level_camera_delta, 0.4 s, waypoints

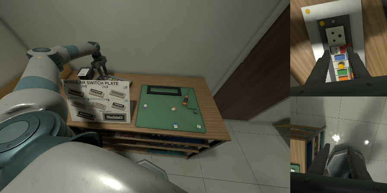R 602 426 10, 0 100 0, -12 0 -99, 44. L -370 579 728, 0 100 0, 36 0 93, 44. Base. Head 27 50. Camera 667, 0 77 64, 100 0 0

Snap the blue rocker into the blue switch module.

R500500500500500500500 L602479452500572499485 B500500500
